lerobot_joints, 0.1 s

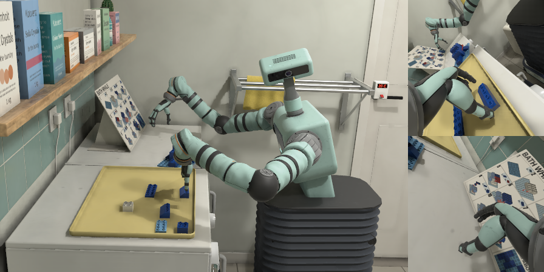R joints 65 48 17 72 99 -129 16, 640 -413 927, -1 0 -100, 86 51 -1, 64, tips 13 1 104, 18 78 105, 3 78 105. L joints 67 76 -34 104 142 -92 -18, 508 226 900, 0 0 -100, -5 100 0, 47, tips 13 2 105, 13 -80 105, 5 -36 63. Torso joints 125. Base. Camera 497 1696 1527, -3 -95 -30, -100 2 4
{"right_j1.pos": 65.4, "right_j2.pos": 48.0, "right_j3.pos": 17.0, "right_j4.pos": 72.3, "right_j5.pos": 98.7, "right_j6.pos": -129.1, "right_j7.pos": 16.2, "right_grip.pos": 80, "right_thumb_x.pos": 13.0, "right_thumb_y.pos": 0.8, "right_thumb_z.pos": 104.1, "right_index_x.pos": 18.1, "right_index_y.pos": 77.5, "right_index_z.pos": 105.5, "right_middle_x.pos": 3.3, "right_middle_y.pos": 77.6, "right_middle_z.pos": 105.2, "left_j1.pos": 67.3, "left_j2.pos": 76.1, "left_j3.pos": -34.2, "left_j4.pos": 104.2, "left_j5.pos": 141.9, "left_j6.pos": -91.8, "left_j7.pos": -17.9, "left_grip.pos": 58, "left_thumb_x.pos": 12.7, "left_thumb_y.pos": 1.5, "left_thumb_z.pos": 104.7, "left_index_x.pos": 12.8, "left_index_y.pos": -80.0, "left_index_z.pos": 105.2, "left_middle_x.pos": 5.4, "left_middle_y.pos": -36.4, "left_middle_z.pos": 62.6, "t1.pos": 125.4, "forward.pos": 0.0, "left.pos": 0.0, "turn_left.pos": 0.0}

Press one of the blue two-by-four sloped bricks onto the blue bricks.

{"right_j1.pos": 65.4, "right_j2.pos": 48.0, "right_j3.pos": 17.0, "right_j4.pos": 72.3, "right_j5.pos": 98.7, "right_j6.pos": -129.1, "right_j7.pos": 16.2, "right_grip.pos": 80, "right_thumb_x.pos": 12.3, "right_thumb_y.pos": 0.3, "right_thumb_z.pos": 103.9, "right_index_x.pos": 18.1, "right_index_y.pos": 77.5, "right_index_z.pos": 105.5, "right_middle_x.pos": 3.3, "right_middle_y.pos": 77.4, "right_middle_z.pos": 105.2, "left_j1.pos": 67.4, "left_j2.pos": 76.0, "left_j3.pos": -34.4, "left_j4.pos": 104.1, "left_j5.pos": 141.8, "left_j6.pos": -91.9, "left_j7.pos": -17.8, "left_grip.pos": 58, "left_thumb_x.pos": 12.9, "left_thumb_y.pos": 1.5, "left_thumb_z.pos": 104.9, "left_index_x.pos": 12.9, "left_index_y.pos": -79.7, "left_index_z.pos": 105.1, "left_middle_x.pos": 4.6, "left_middle_y.pos": -36.4, "left_middle_z.pos": 62.2, "t1.pos": 125.5, "forward.pos": 0.0, "left.pos": -0.1, "turn_left.pos": 0.0}
